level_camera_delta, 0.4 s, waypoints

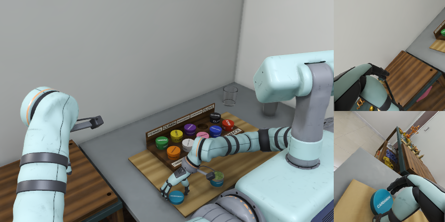R 21 781 708, 0 100 0, -97 0 -26, 58, tips 12 3 105, 18 74 105, 4 74 105. L -249 426 498, 0 100 0, 60 0 -80, 81, tips 13 10 103, 18 -89 104, 3 -90 105. Base. Camera 810, -1 52 85, 100 2 0

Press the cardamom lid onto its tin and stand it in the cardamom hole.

R501507500500500500477t501520498i500486499m500492500 L500500500500500500500 B500500500
